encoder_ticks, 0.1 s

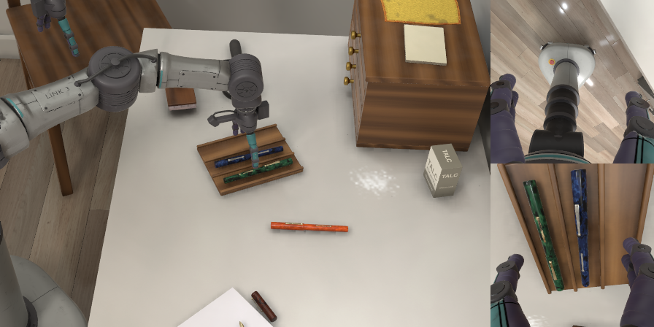R joints 92 0 -74 40 -103 79 75, 454 -332 57, 4 -3 -100, 41 91 -1, 80, tips 0 -46 96, 8 45 97, -8 46 97. L joints 123 9 84 93 123 88 -8, 276 -19 218, 0 0 -100, 0 -100 0, 83, tips 0 50 96, 8 -49 97, -8 -49 97. Torso joints 212. Camera -294 -1083 1156, 48 48 -73, 73 -68 3
3096,2048,1204,2505,874,2944,2901,80,0,-46,96,8,45,97,-8,46,97,3452,2153,3001,3111,3446,3049,1956,83,0,50,96,8,-49,97,-8,-49,97,212

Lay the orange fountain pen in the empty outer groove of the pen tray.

3108,2070,1191,2561,885,2896,2880,61,0,-35,89,8,35,90,-8,35,90,3452,2152,3001,3111,3446,3049,1956,83,0,50,96,8,-49,97,-8,-49,97,212
